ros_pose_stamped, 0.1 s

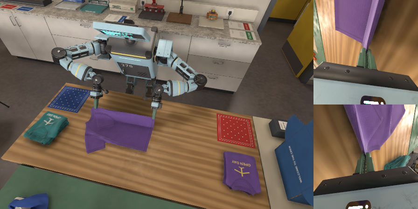R 485 -185 867, 59 0 -81, 81 -1 59, 4. L 481 260 868, 58 0 -81, -81 0 -58, 4. Base. Camera 1240 407 1865, -66 -11 -74, -21 98 4
right_pose: {position: {x: 0.4849, y: -0.1852, z: 0.8669}, orientation: {x: 0.675, y: 0.671, z: 0.217, w: 0.218}}
right_gripper: {position: 0.0040}
left_pose: {position: {x: 0.4813, y: 0.2605, z: 0.8676}, orientation: {x: -0.672, y: 0.675, z: -0.218, w: 0.216}}
left_gripper: {position: 0.0038}
base: {forward: 0.0000, left: 0.0000, turn_left: 0.000}

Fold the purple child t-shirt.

right_pose: {position: {x: 0.4701, y: -0.1851, z: 0.8511}, orientation: {x: 0.677, y: 0.674, z: 0.206, w: 0.212}}
right_gripper: {position: 0.0060}
left_pose: {position: {x: 0.4665, y: 0.2605, z: 0.8527}, orientation: {x: -0.674, y: 0.677, z: -0.209, w: 0.207}}
left_gripper: {position: 0.0052}
base: {forward: 0.0001, left: -0.0002, turn_left: 0.000}
